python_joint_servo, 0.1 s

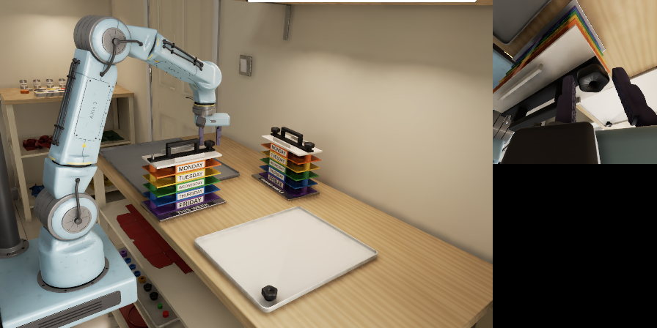R joints -9 12 3 104 -22 76 -77, 481 82 192, -1 0 -100, 92 -39 -1, 41. Torso joints 470. Base. Camera -85 -870 546, 57 74 -36, 80 -60 6
arm.servo_j([-0.150, 0.210, 0.051, 1.811, -0.386, 1.333, -1.339])
arm.gripper.move(0.041)
torso.move(0.470)
base.move(0.000, 0.000, 0.000)

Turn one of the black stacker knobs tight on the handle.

arm.servo_j([-0.082, 0.205, 0.106, 1.820, -0.389, 1.331, -1.777])
